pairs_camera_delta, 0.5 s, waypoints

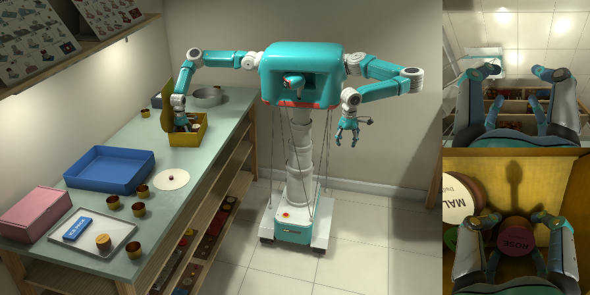R -215 -72 2175, 8 85 52, -81 36 -46, 66, tips 0 -40 123, 40 0 123, 0 40 123, -40 0 123. L 563 -29 1718, 8 85 52, 41 45 -79, 68, tips 0 41 123, 41 0 123, 0 -40 123, -40 0 123. Base. Camera 1084, -8 -85 -52

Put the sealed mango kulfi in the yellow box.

R: position x=-5 y=-50 z=-31 grip=+1 thumb thumb_x=+0 thumb_y=+0 thumb_z=+0 index index_x=+1 index_y=+0 index_z=+0 middle middle_x=+0 middle_y=+1 middle_z=+0 ring ring_x=-1 ring_y=+0 ring_z=+0 | L: grip=+1 thumb thumb_x=+0 thumb_y=+0 thumb_z=+0 index index_x=+1 index_y=+0 index_z=+0 middle middle_x=+0 middle_y=+0 middle_z=+0 ring ring_x=+0 ring_y=+0 ring_z=+0 | base forward=+0 left=+0 turn_left=+0.0
